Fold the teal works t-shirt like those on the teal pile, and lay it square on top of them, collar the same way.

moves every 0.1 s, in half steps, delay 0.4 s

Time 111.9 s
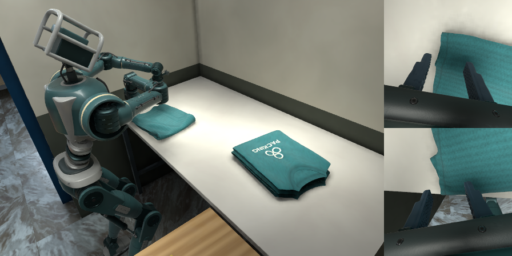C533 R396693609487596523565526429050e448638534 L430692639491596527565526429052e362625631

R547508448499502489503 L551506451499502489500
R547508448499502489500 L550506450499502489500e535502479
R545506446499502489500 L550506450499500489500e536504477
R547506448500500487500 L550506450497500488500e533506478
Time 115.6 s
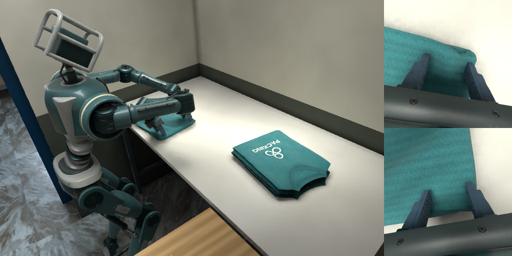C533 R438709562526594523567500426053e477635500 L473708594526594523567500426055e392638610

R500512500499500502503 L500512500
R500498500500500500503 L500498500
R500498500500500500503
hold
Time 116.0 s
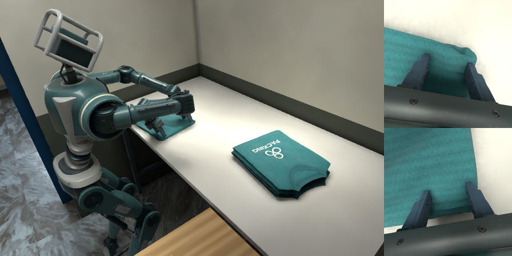C533 R438711562526594523567500426053e477637500 L473710594526594523567500426055e392639609

hold
L500502500
hold
R500502500499500502497
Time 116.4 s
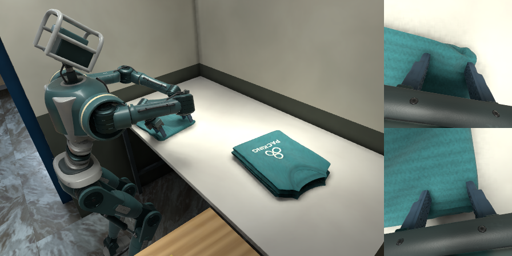C533 R438711562526594523567500426056e477636500 L473710594526594523567500426055e392639609

R500504500 L502504501
R502504501 L502506501
R502504501 L502506501
R502506501 L500506503
hold
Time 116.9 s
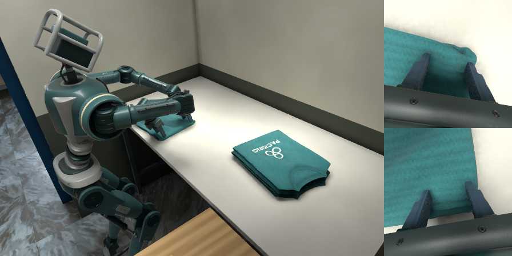C533 R438711562525594523567500426053e477637500 L473710594526594523567500426055e392639609

R502504501500500500497 L500506503502500501495
R500506503 L499508504
R499506504500500500494 L499508504500500500495
L496508505
R498506503500500500495 L496508505500500500494
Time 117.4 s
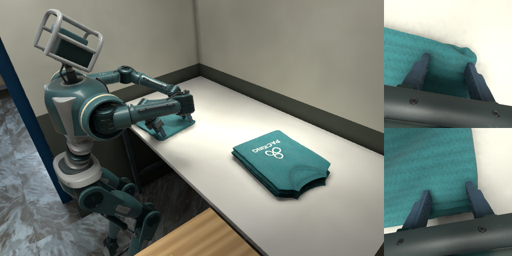C533 R438711562525594523567500426053e477637500 L474710594526594523567500426055e392640609

R498506503 L498508506
R498506503499500502494 L498508506499500502494
R498508503 L495508506
R499508504500500500494 L495508506500498500494
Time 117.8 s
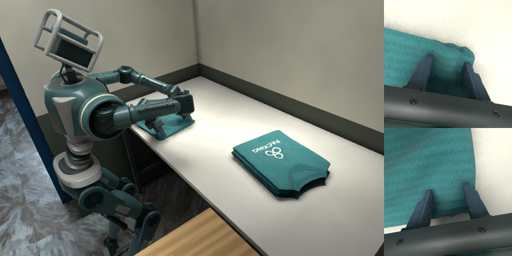C533 R438711562526594523567500426042e476637501 L473710595526594523567500426042e392640610

R496506505 L497510508
R498506503499500502494 L498510506502500501493
R498508503499500502500 L495508506500500503500
R498508503500500500493 L495510506500500503494
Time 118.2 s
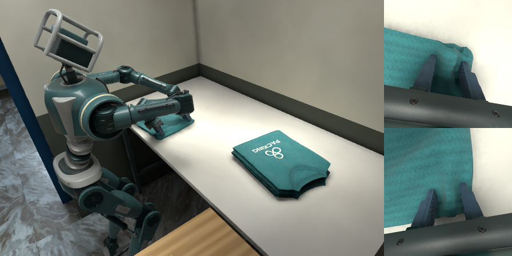C533 R437711563525594523567500426032e476637502 L473710595526594523567499426032e391640610

R496506505
R496508505499500502493 L495510506500500500493
R496508505
R496508505499500502492 L497510508500500503493
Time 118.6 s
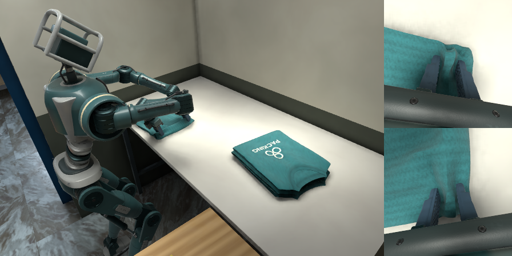C533 R437711564526594523567500426023e476637503 L472710596526594523567500426022e391640611

R496506505 L495510509
R498508503500500500493 L494508508500500503495
R496508505 L494510508
R495508503499500502493 L497510508500500500495
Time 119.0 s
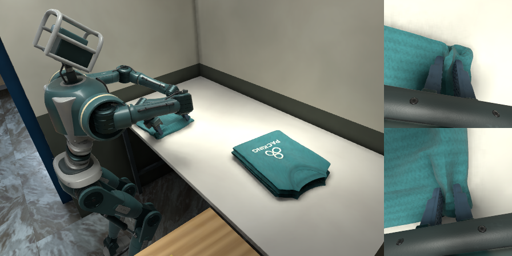C533 R436711564526594523567500426015e475637504 L472710596526594523567499426013e390640612

R496508505499500502493 L497510508500500500495
R498506503500498503494 L495510506
hold
R499508502500500500500
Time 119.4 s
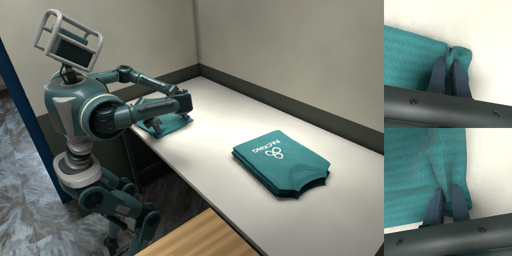C533 R436711565526594523567499426012e475637505 L471710597526594523567500426008e390640612

hold
hold
hold
R497506500
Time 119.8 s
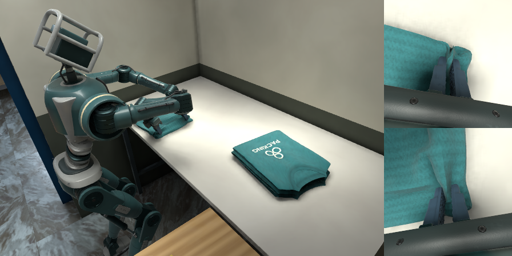C533 R435711565525594523567500426012e475637505 L471710597527594523567499426008e389640613

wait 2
R499500502 L498502506
R498492503 L498494506
R498486503 L498488506
R498482503 L499482504
R499482502 L498480503
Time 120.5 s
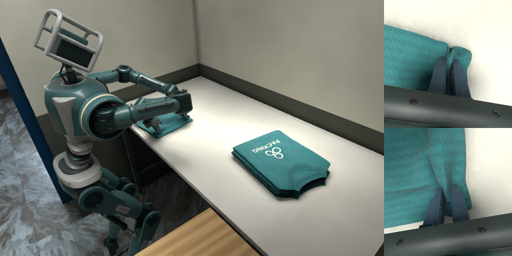C533 R435711565526594523567499425012e474637505 L471710598526594523567499426008e389640613

R499482502 L498482503
R499482502 L499482502
R499482502 L499484502
L500490500
